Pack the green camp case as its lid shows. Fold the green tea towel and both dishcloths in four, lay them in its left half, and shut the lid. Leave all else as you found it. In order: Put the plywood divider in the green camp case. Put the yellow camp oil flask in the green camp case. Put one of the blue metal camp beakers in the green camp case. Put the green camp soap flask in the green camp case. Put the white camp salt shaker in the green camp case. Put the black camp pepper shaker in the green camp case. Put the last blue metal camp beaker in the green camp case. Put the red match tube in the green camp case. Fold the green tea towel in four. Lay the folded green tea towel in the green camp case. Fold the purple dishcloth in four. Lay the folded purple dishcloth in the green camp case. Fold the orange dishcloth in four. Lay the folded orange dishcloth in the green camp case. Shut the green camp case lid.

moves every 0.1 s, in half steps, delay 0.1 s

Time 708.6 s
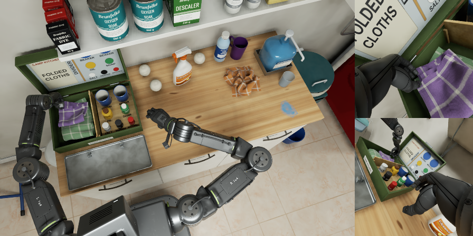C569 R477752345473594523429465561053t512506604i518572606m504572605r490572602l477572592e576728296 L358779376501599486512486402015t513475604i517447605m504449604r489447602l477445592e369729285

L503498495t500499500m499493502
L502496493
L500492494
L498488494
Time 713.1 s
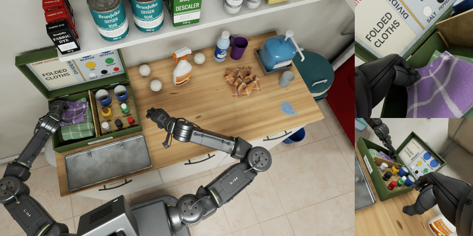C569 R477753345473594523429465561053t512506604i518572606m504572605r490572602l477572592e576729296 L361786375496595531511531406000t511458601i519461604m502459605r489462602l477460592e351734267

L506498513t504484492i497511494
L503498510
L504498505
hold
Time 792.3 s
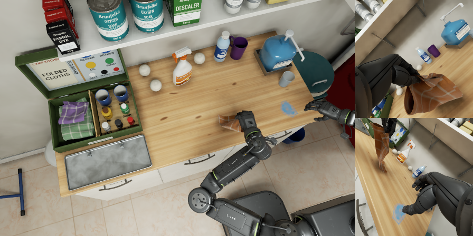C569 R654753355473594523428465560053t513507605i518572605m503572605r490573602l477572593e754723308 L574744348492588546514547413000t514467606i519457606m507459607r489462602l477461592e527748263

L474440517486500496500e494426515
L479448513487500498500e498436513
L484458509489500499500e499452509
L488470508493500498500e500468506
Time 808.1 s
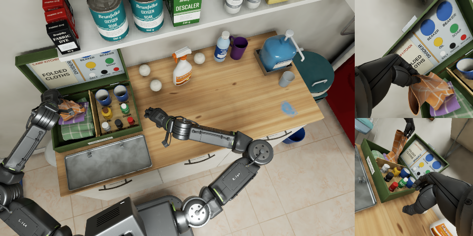C569 R475753346472594522426465558053t513507605i518572605m503572605r490573602l477572593e577723301 L380734361491596528530530409000t514467605i519457606m507459607r489462602l477461592e355717262

L507530464507500502500
L507530464507500502500
L507530464507500502500
L508528466505500503500
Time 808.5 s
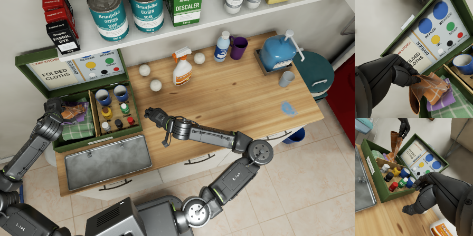C569 R475753346472594522426465558053t513507605i518572605m503572605r490573602l477572593e577723301 L381739355489594533529534411000t514467605i519457606m507459607r489462602l477461592e351720257

L508530466505500503500
L506530467505500503500
L508532466507500502500
L506532467507500502500
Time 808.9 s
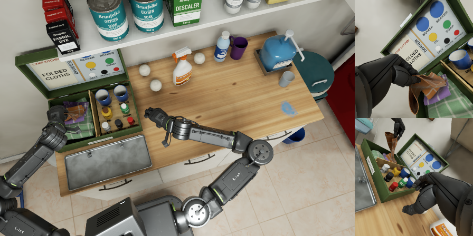C569 R475753346472594522426465558053t513507605i518572605m503572605r490573602l477572593e577723301 L383745349488592536529538412000t514467605i519457606m507459607r489462602l477461592e349724253

L506532468507500502500
L506534468507500502500
L506534468507500502500
L505534469507500502500
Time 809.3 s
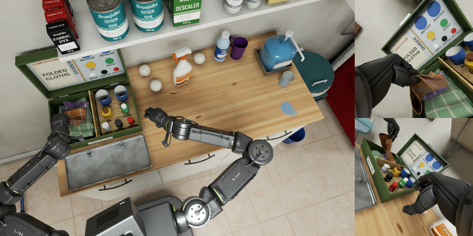C569 R475753346472594522426465558053t513507605i518572605m503572605r490573602l477572593e577723301 L384750344487591540528542414000t514467605i519457606m507459607r489462602l477461592e347727248

L503530472
L505526475504500501500
L504520480504500501500
L503516484
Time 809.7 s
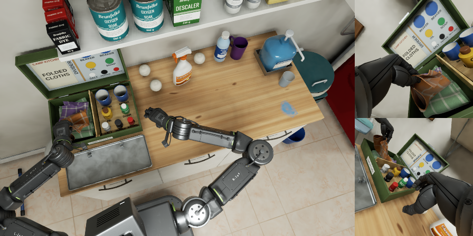C569 R475753346472594522426465558053t513507605i518572605m503572605r490573602l477572593e577723301 L384756340486589543528546415000t514467605i519457606m507459607r489462602l477461592e345731244

hold
hold
hold
hold
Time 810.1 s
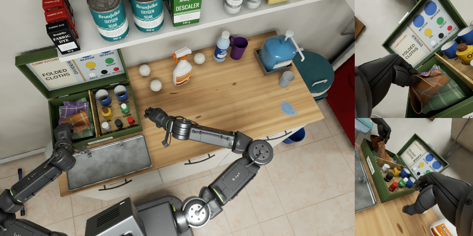C569 R475753346472594522426465558053t513507605i518572605m503572605r490573602l477572593e577723301 L385758338486588545528547416000t514467605i519457606m507459607r489462602l477461592e345732243

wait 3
L497498505493500498500e504486511
L494498515484500495500
L489498525474500492500
L487500530467500490500
L488500533467500490500
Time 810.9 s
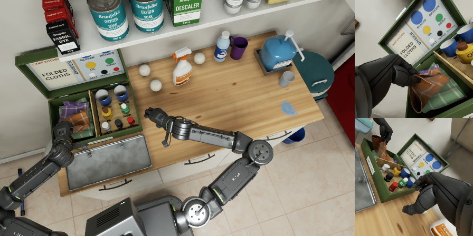C569 R475753346472594522426465558053t513507605i518572605m503572605r490573602l477572593e577723301 L384759340488592537529539413000t514467605i519457606m507459607r489462602l477461592e346729245

L488502533468500487500
L487504532473500488500
L487508532473498488500
L487508532475498487500
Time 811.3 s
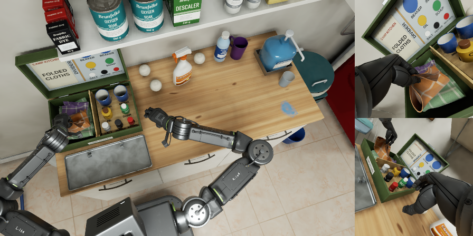C569 R475753346472594522426465558053t513507605i518572605m503572605r490573602l477572593e577723301 L382759346495598518531519407000t514466605i519457606m507459607r489462602l477461592e349726252

L489510531475498487500
L488512529477498489500
L488516529479498488500
L488518527482496489500
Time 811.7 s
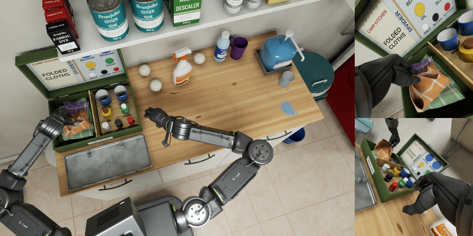C569 R475753346473594522426465558053t513507605i518572605m503572605r490573602l477572593e577723301 L380762351503600502533501405000t514466605i519456606m507459607r489462602l477461592e353726260

L490520527484496489500
L491520524484496489500e528500539
Re498496501 L491522524483496487500e530492539
L490524522482496489500e531492538
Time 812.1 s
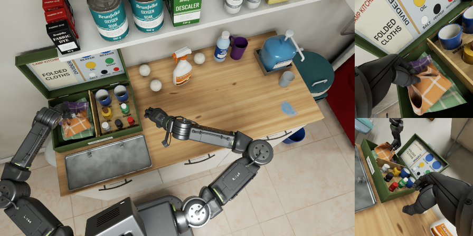C569 R475753346473594522426465558053t513507605i518572605m503572605r490573602l477572593e577723301 L378765356510599491534488407000t514466605i519456606m507459607r489462602l477461592e357726266

Re497504503 L490524522484496489500e534498539
R499498498 L492524520484496490500e537504541
L492528520484496490500e538510538
L493526517487496492500e538508538
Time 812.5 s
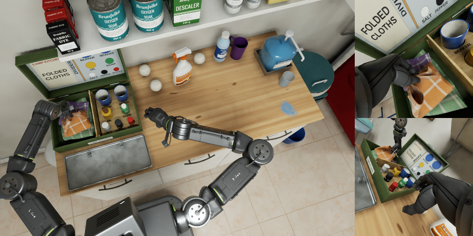C569 R475753346473594522426465558053t513507605i518572605m503572605r490573602l477572593e577723301 L377770360518596481535475410000t514466605i519456606m507459607r489462602l477461592e362725272

L496524514489498491500
L497518509492498494500
L497512505492498496500
hold
